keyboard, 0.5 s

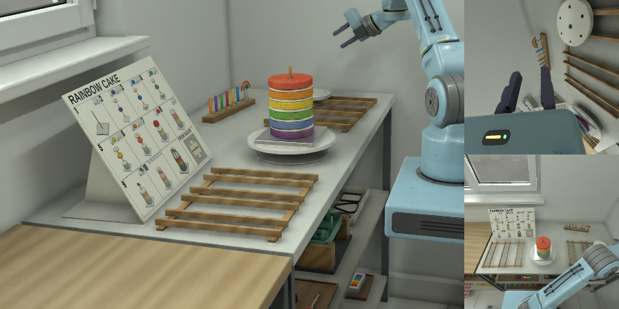R 326 373 2167, -76 54 37, 48 84 -25, 33. Base. Camera 570, -2 31 95, 100 5 0

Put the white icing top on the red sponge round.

> f49
